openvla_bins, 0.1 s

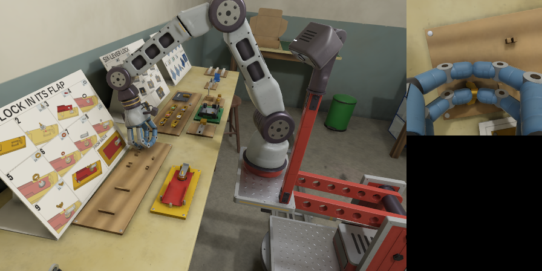R -196 38 959, 26 89 37, -33 44 -83, 0, tips 18 -8 130, 18 5 130, -18 11 130, -18 -11 130. Base. Camera 539, 8 -87 -49

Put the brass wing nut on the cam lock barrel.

128 126 128 128 128 128 0 128 128 128 128 128 128 128 128 128 128 128 128 128 128 128
